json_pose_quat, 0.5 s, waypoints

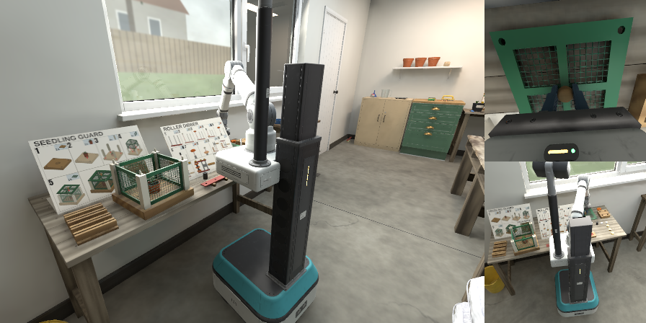R 618 -202 751, 1 0 -100, 13 -99 0, 27. Base. Camera -638 767 1209, 69 -64 -35, -68 -73 0
{"arm": {"position": [0.618, -0.202, 0.751], "rotation": [0.001, -0.998, -0.066, -0.003], "gripper": 0.027}, "base": [0.000, 0.000, 0.000]}

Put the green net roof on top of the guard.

{"arm": {"position": [0.587, -0.228, 0.941], "gripper": 0.000}}
